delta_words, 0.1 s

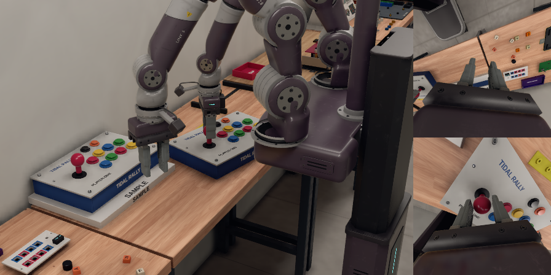R 2 784 1625, 0 100 0, -17 0 99, 44. L -120 644 1149, 0 100 0, -87 0 -50, 32. Base. Camera 893, 0 44 90, 100 1 0

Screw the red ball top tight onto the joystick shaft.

R down 3 ccw 28 open 6 L right 0 B500500500
